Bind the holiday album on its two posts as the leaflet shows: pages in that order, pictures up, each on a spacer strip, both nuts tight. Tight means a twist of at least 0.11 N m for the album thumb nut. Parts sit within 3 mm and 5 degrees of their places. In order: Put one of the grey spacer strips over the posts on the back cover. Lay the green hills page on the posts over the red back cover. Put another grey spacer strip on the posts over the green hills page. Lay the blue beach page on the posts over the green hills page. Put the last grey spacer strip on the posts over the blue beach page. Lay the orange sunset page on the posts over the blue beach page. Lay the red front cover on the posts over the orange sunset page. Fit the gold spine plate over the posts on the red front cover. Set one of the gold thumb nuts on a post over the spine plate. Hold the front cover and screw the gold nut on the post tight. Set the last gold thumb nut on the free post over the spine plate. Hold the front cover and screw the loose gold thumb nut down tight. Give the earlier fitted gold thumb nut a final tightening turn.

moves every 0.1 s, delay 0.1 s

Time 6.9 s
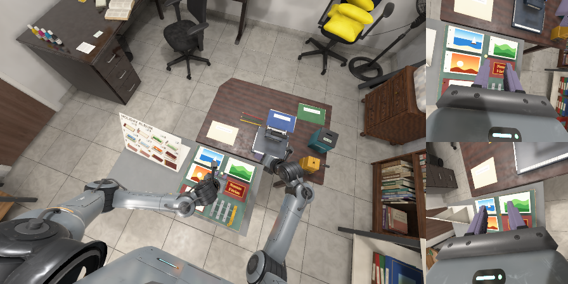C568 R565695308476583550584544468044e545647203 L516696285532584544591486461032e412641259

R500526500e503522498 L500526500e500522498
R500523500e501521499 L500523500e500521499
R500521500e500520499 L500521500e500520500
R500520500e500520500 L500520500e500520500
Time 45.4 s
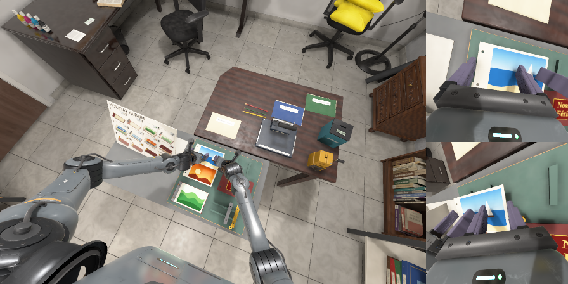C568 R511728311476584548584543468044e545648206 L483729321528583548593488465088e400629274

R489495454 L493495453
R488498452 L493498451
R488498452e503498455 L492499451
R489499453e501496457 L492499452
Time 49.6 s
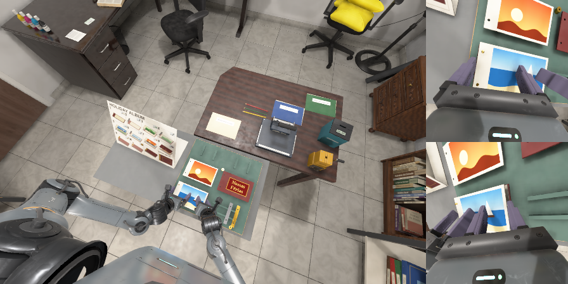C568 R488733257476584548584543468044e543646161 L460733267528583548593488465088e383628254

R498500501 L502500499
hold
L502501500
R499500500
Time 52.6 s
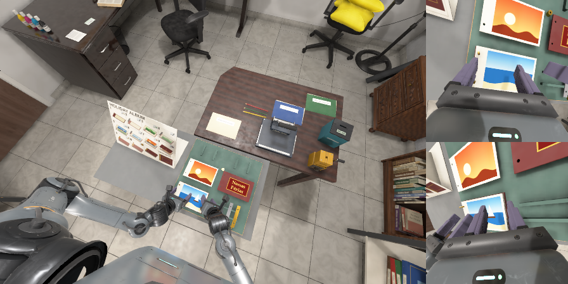C568 R497726259474584547584544467044e549645158 L465728265528583548593489464072e383627255

R544491529497498502500e513505515 L550497480502500502467
R545493529496498502500e510505520 L550498479502500502500
R544495529496498501500e507506525 L549499480502500502500
R541497528496498501500e505507529 L549501480502500502500
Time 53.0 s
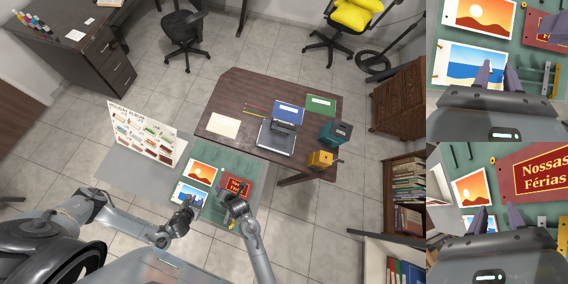C568 R516722272471586542584544467044e554647165 L487726256526583550593493464032e400640249

R532498522497499502500 L549503480502500503500
R521499515498499501500 L549505480
R510500506 L549506479501500502500
R502500502 L547505480502500502500
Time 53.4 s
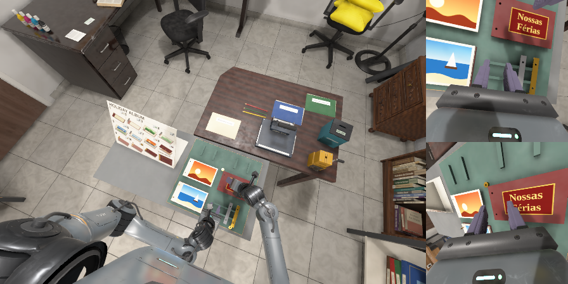C568 R529721281470587538584544467044e556649175 L509728248523582552593497463032e422649240

L538504483501500502500
L526503489
L513502496
L503500499500500500500
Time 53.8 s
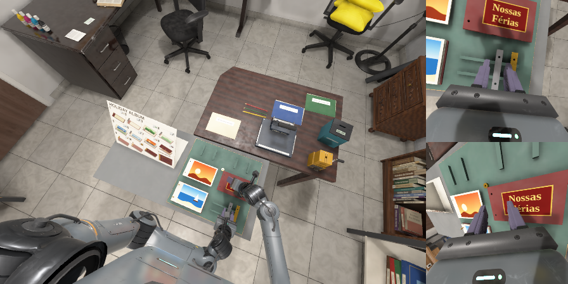C568 R529721281469587538584543467044e556650176 L524730242521582553593500463032e441650231

hold
hold
L501506501
L502511500
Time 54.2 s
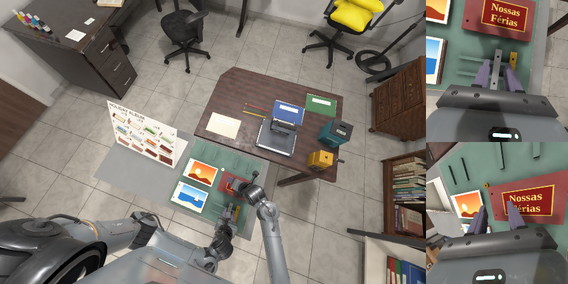C568 R529721281469587538584544467044e556650176 L524730242521582553593500463032e442650231

L501514499500499500500
L501515499
L500511500
L500506500
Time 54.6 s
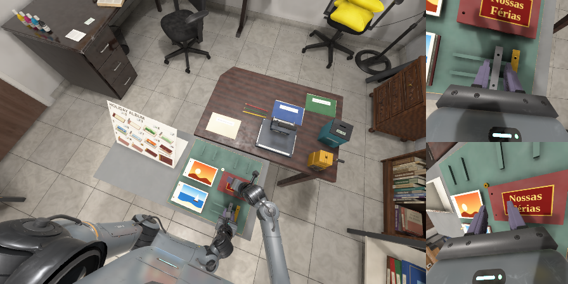C568 R529721281469587538584543467044e556650176 L525736241520582553593500464032e444650228

L500503500
L500501500
hold
L500500500500500500468
L500500500
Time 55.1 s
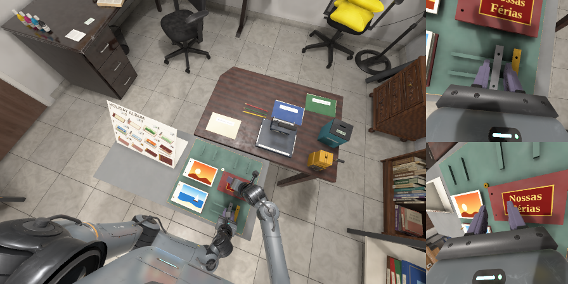C568 R529721281469587538584544467044e556650176 L525737242520582553593500464032e444650228

hold
hold
hold
hold
hold
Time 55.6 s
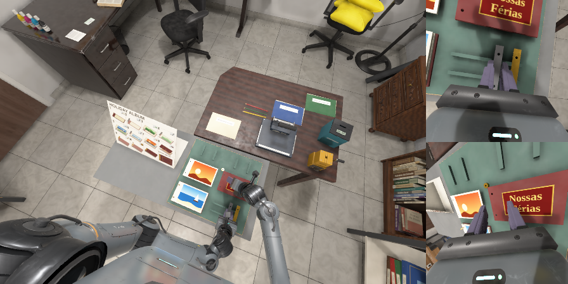C568 R529721281469587538584544467044e556650176 L525737242520582553593500464017e444650228

hold
L500493500
L498485501
L490481504
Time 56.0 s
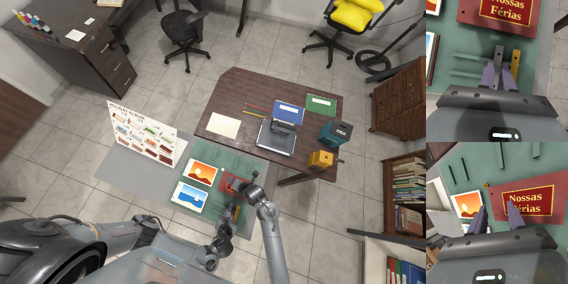C568 R529721281469587538584544467044e556650176 L525735242521582553593500464017e444650228

L480482508
L466487512
L456493516
L452496518e458494523
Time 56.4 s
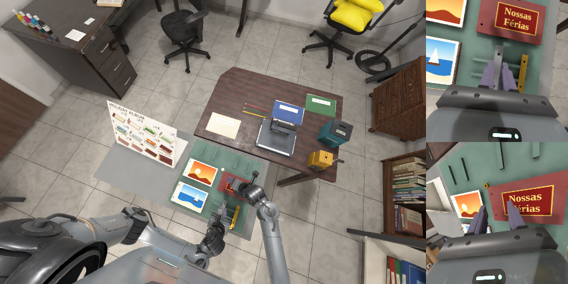C568 R529721281469587538584544467044e556650176 L513728245521582553593500464017e434650234

L451497518
L452498518
L453500518
L453502518
